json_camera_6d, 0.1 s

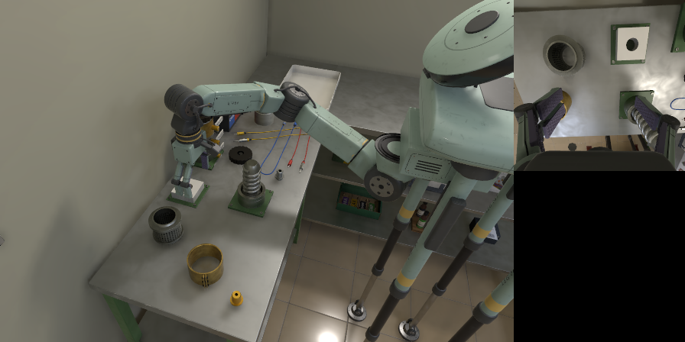R -171 25 947, -1 75 66, 36 -61 70, 111. Base. Camera 822, 3 -75 -66
{"arm": {"position": [-0.171, 0.025, 0.947], "rotation": [-0.933, -0.248, 0.262, 0.360, -0.615, 0.702], "gripper": 0.111}, "base": [0.000, 0.000, 0.000]}

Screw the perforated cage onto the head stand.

{"arm": {"position": [-0.221, 0.072, 0.949], "rotation": [-0.997, -0.068, 0.040, 0.075, -0.663, 0.745], "gripper": 0.111}, "base": [0.000, 0.000, 0.000]}
